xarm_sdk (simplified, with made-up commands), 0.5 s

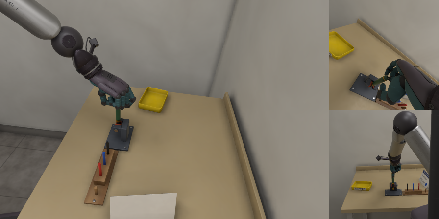R 585 124 138, 5 0 -100, 95 -30 4, 13, tips 17 27 106, 17 67 107, 6 43 74, -10 40 66, -22 39 59. Camera 566 -447 582, 23 76 -61, 97 -20 12
arm.set_servo_cartesian([584.6, 124.2, 137.9, 177.4, -0.6, 72.3])
arm.set_gripper_position(112)
arm.move_thumb(17.3, 27.5, 106.3)
arm.move_index(17.3, 67.0, 107.5)
arm.move_middle(6.4, 43.2, 74.2)
arm.move_ring(-9.8, 40.1, 66.0)
arm.move_little(-21.5, 39.3, 59.4)

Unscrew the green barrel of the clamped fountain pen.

arm.set_servo_cartesian([582.2, 127.2, 140.6, 176.6, -0.3, 4.3])
arm.set_gripper_position(113)
arm.move_thumb(17.3, 27.4, 106.4)
arm.move_index(17.1, 66.9, 107.4)
arm.move_middle(6.4, 43.1, 73.6)
arm.move_ring(-9.9, 40.0, 65.7)
arm.move_little(-20.7, 38.9, 59.4)
